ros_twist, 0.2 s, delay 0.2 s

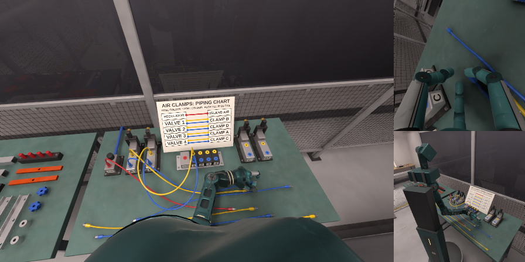R 191 -455 39, -29 -73 -62, 23 57 -79, 26, tips 0 -21 153, 18 11 152, -19 11 153. Base. Head -34 51. Camera 93 -43 809, 52 -35 -78, -56 -83 0

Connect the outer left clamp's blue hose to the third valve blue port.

twist: {linear: {x: 0.004, y: 0.011, z: -0.035}, angular: {x: 0.00, y: 0.00, z: 0.00}}
gripper: {position: 0.026}
thumb: {thumb_x: 0.000, thumb_y: 0.000, thumb_z: 0.000}
index: {index_x: 0.000, index_y: 0.000, index_z: 0.000}
middle: {middle_x: 0.000, middle_y: 0.000, middle_z: 0.000}
cmd_vel: {linear: {x: 0.000, y: 0.000}, angular: {z: 0.00}}
head: {pan: 0.00, tilt: 0.00}
